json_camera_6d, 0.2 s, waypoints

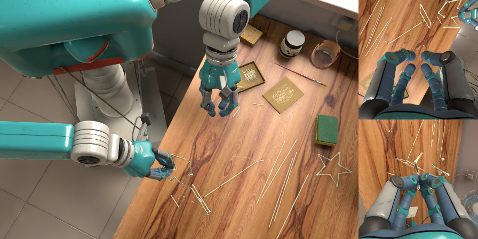R -29 115 755, 67 33 67, 26 74 -62, 0, tips 0 -6 123, 6 0 123, 0 6 124, -6 0 124. L 85 -25 704, 2 75 67, -70 49 -53, 18, tips 0 15 123, 15 0 123, 0 -16 123, -15 0 123. Camera 953, 0 -35 -94
{"right": {"position": [-0.029, 0.115, 0.755], "rotation": [0.697, -0.589, -0.409, 0.261, 0.739, -0.621], "gripper": 0.000, "thumb": [0.000, -0.006, 0.123], "index": [0.006, 0.000, 0.123], "middle": [0.000, 0.006, 0.124], "ring": [-0.006, 0.000, 0.124]}, "left": {"position": [0.085, -0.025, 0.704], "rotation": [0.718, 0.451, -0.529, -0.695, 0.489, -0.526], "gripper": 0.018, "thumb": [0.000, 0.015, 0.123], "index": [0.015, 0.000, 0.123], "middle": [0.000, -0.016, 0.123], "ring": [-0.015, 0.000, 0.123]}}

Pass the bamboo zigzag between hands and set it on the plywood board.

{"right": {"position": [-0.004, 0.086, 0.733], "rotation": [0.736, -0.515, -0.440, 0.164, 0.766, -0.622], "gripper": 0.000, "thumb": [0.000, 0.001, 0.119], "index": [-0.003, 0.000, 0.118], "middle": [0.000, -0.005, 0.118], "ring": [0.004, 0.000, 0.118]}, "left": {"position": [0.073, 0.003, 0.697], "rotation": [0.790, 0.323, -0.521, -0.611, 0.493, -0.619], "gripper": 0.018, "thumb": [0.000, 0.015, 0.123], "index": [0.015, 0.000, 0.123], "middle": [0.000, -0.015, 0.123], "ring": [-0.015, 0.000, 0.123]}}
